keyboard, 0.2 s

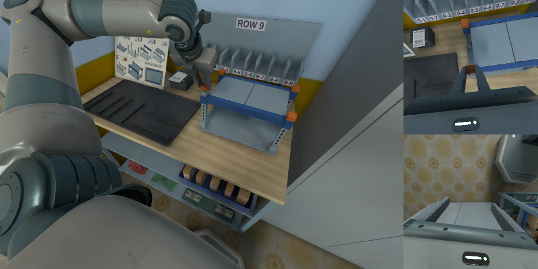R 581 533 -104, 0 100 0, -82 0 57, 128. L 10 300 510, 23 86 45, 90 -1 -44, 25. Base. Head 34 49. Camera 1318, 0 75 66, 100 0 0

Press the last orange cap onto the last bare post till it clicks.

L> a2 f11 w1 j1 x25
